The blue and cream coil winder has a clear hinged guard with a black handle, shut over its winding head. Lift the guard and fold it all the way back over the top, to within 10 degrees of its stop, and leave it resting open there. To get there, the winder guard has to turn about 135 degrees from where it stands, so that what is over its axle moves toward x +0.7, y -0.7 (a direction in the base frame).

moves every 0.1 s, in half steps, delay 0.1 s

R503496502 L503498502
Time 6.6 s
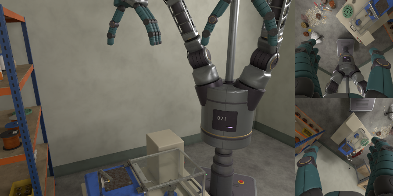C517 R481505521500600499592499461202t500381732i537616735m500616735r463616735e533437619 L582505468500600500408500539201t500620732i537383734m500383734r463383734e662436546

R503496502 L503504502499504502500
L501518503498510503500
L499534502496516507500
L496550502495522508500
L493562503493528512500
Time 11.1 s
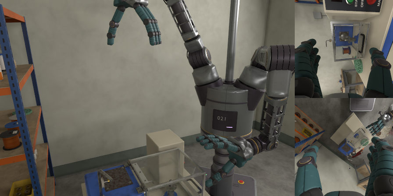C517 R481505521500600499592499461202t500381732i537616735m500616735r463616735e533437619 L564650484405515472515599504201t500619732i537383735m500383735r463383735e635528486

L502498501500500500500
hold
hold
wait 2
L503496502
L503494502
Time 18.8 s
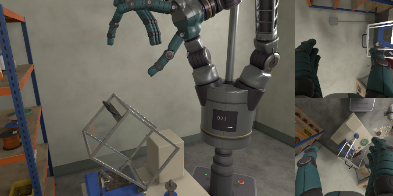C517 R481505521501600500592499461202t500381732i537616735m500616735r463616735e533437619 L491503454409540488540592505201t500620732i537383735m500383735r463383735e642440547

hold
hold
hold
L506494502
hold
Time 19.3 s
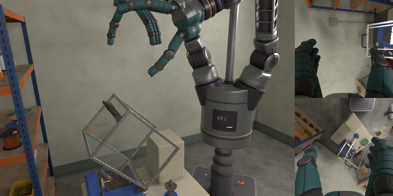C517 R481505521500600500592499461202t500381732i537616735m500616735r463616735e533437619 L491503454409540488540591505201t500620732i537383735m500383735r463383735e642440547

hold
hold
hold
hold
hold
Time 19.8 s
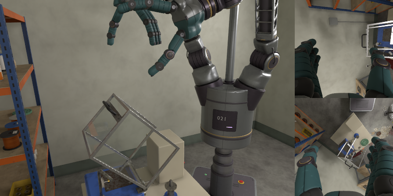C517 R481505521500600500592499461202t500381732i537616735m500616735r463616735e533437619 L491503454409540488540591505201t500620732i537383735m500383735r463383735e642440547

hold
hold
hold
hold
hold
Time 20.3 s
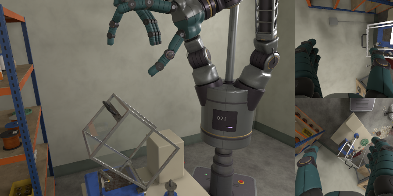C517 R481505521500600500592499461202t500381732i537616735m500616735r463616735e533437619 L491503454409540488540591505201t500620732i537383735m500383735r463383735e642440547

done
